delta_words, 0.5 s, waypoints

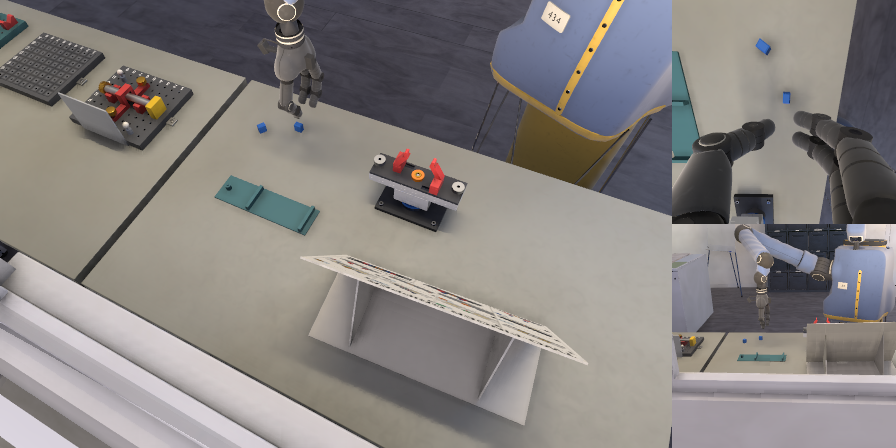R -130 791 824, 1 100 -1, 50 0 87, 23, tips 0 -23 177, 15 22 178, -15 22 178. Base. Camera 1746, -5 85 52, 100 6 0

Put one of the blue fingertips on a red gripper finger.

R left 18 down 50 away 15 ccw 1 close 1t500500500i500500500m500500500 B500500500
